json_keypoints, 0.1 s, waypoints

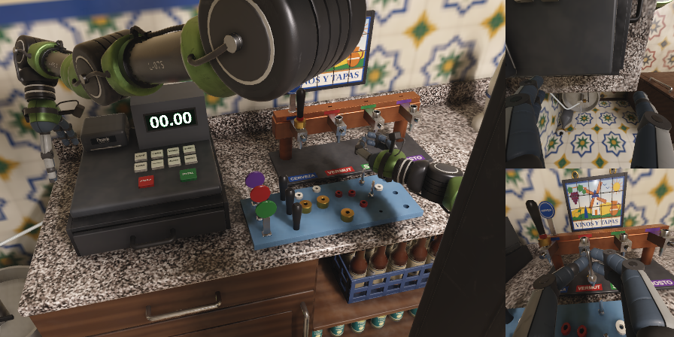R 531 -138 1090, 100 0 -6, 0 -100 0, 3, tips 0 -10 145, 12 9 147, -12 10 146. L 579 627 1150, 0 0 -100, -99 12 0, 126, tips 0 75 145, 12 -74 147, -12 -74 147. Base. Camera -289 327 1687, 79 -15 -60, -21 -98 -4
{"right": {"points": [411.5, -138.6, 1097.6, 531.3, -126.9, 1090.4, 531.3, -149.9, 1090.4], "thumb": [0.0, -10.4, 145.4], "index": [11.5, 9.5, 147.0], "middle": [-11.5, 9.8, 146.4]}, "left": {"points": [579.5, 626.7, 1269.6, 506.9, 635.6, 1149.7, 651.9, 617.9, 1149.5], "thumb": [0.0, 75.2, 145.4], "index": [11.5, -74.1, 146.5], "middle": [-11.5, -74.1, 146.5]}, "base": [0.0, 0.0, 0.000]}

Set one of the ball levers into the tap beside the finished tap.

{"right": {"points": [518.7, -122.9, 1150.5, 638.5, -114.2, 1141.9, 638.3, -134.2, 1141.9], "thumb": [0.0, -3.3, 142.4], "index": [11.5, 4.5, 145.2], "middle": [-11.5, 5.0, 144.4]}, "left": {"points": [579.5, 627.1, 1269.7, 506.2, 634.8, 1150.1, 651.4, 618.7, 1149.4]}, "base": [-0.4, 0.3, 0.000]}
